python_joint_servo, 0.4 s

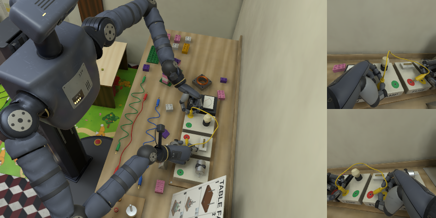R joints 53 28 -82 105 19 -38 106, 502 85 71, -5 76 -65, 100 8 1, 9, tips 18 30 106, 18 64 108, 7 44 75, -10 40 66, -21 39 60. L joints 19 77 -54 124 8 -28 120, 470 235 67, 26 -62 -74, -94 -35 -4, 2, tips 18 -34 107, 19 -56 109, 6 -45 63, -10 -43 56, -22 -42 51. Torso joints 684. Base. Camera 620 -492 1104, -21 55 -81, 91 41 4
right.servo_j([0.928, 0.487, -1.435, 1.825, 0.340, -0.671, 1.849])
right.gripper.move(0.009)
right.move_thumb(0.018, 0.030, 0.106)
right.move_index(0.018, 0.064, 0.108)
right.move_middle(0.007, 0.044, 0.075)
right.move_ring(-0.010, 0.040, 0.066)
right.move_little(-0.021, 0.039, 0.060)
left.servo_j([0.335, 1.350, -0.934, 2.165, 0.131, -0.481, 2.094])
left.gripper.move(0.002)
left.move_thumb(0.018, -0.034, 0.107)
left.move_index(0.019, -0.056, 0.109)
left.move_middle(0.006, -0.045, 0.063)
left.move_ring(-0.010, -0.043, 0.056)
left.move_little(-0.022, -0.042, 0.051)
torso.move(0.684)
base.move(0.000, 0.000, 0.000)

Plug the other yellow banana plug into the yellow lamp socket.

right.servo_j([0.930, 0.486, -1.436, 1.823, 0.342, -0.669, 1.848])
left.servo_j([0.327, 1.335, -0.935, 2.147, 0.120, -0.474, 2.094])
left.gripper.move(0.000)
left.move_thumb(0.019, -0.058, 0.090)
left.move_index(0.025, -0.033, 0.088)
left.move_little(-0.022, -0.041, 0.051)
